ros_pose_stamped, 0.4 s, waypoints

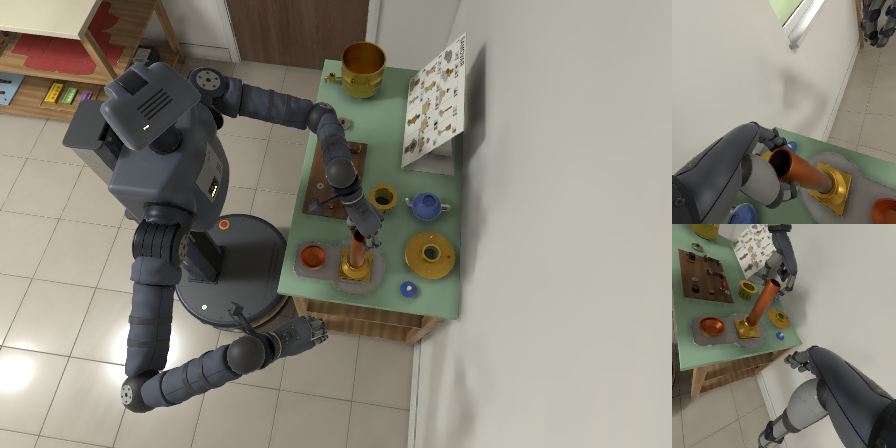R 399 -376 267, 0 0 -100, 79 61 0, 96, tips 15 -12 123, 21 106 124, 4 106 125, -13 107 122, -28 104 102. L 534 -94 249, -1 -3 -100, -77 64 -1, 39, tips 15 -20 124, 24 -74 126, 6 -74 125, -10 -42 56, -22 -42 51. Base. Camera 499 -528 1313, -3 40 -92, 99 11 1
right_pose: {position: {x: 0.3991, y: -0.3759, z: 0.2667}, orientation: {x: 0.439, y: 0.898, z: 0.000, w: 0.001}}
right_gripper: {position: 0.0960}
right_thumb: {thumb_x: 0.0150, thumb_y: -0.0121, thumb_z: 0.1231}
right_index: {index_x: 0.0211, index_y: 0.1057, index_z: 0.1242}
right_middle: {middle_x: 0.0040, middle_y: 0.1063, middle_z: 0.1253}
right_ring: {ring_x: -0.0125, ring_y: 0.1067, ring_z: 0.1216}
right_little: {little_x: -0.0282, little_y: 0.1044, little_z: 0.1022}
left_pose: {position: {x: 0.5338, y: -0.0938, z: 0.2491}, orientation: {x: 0.425, y: -0.905, z: 0.010, w: 0.011}}
left_gripper: {position: 0.0392}
left_thumb: {thumb_x: 0.0149, thumb_y: -0.0197, thumb_z: 0.1242}
left_index: {index_x: 0.0239, index_y: -0.0742, index_z: 0.1255}
left_middle: {middle_x: 0.0062, middle_y: -0.0736, middle_z: 0.1253}
left_ring: {ring_x: -0.0100, ring_y: -0.0423, ring_z: 0.0562}
left_little: {little_x: -0.0218, little_y: -0.0417, little_z: 0.0514}
base: {forward: 0.0000, left: 0.0000, turn_left: 0.000}

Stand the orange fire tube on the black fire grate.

right_pose: {position: {x: 0.3992, y: -0.3756, z: 0.2672}, orientation: {x: 0.438, y: 0.899, z: 0.001, w: -0.002}}
right_thumb: {thumb_x: 0.0149, thumb_y: -0.0120, thumb_z: 0.1231}
left_pose: {position: {x: 0.5340, y: -0.0939, z: 0.2479}, orientation: {x: 0.425, y: -0.905, z: 0.009, w: 0.011}}
left_gripper: {position: 0.0512}
left_thumb: {thumb_x: 0.0148, thumb_y: -0.0108, thumb_z: 0.1241}
left_index: {index_x: 0.0238, index_y: -0.0828, index_z: 0.1255}
left_middle: {middle_x: 0.0063, middle_y: -0.0826, middle_z: 0.1252}
left_ring: {ring_x: -0.0095, ring_y: -0.0412, ring_z: 0.0574}
left_little: {little_x: -0.0214, little_y: -0.0412, little_z: 0.0517}
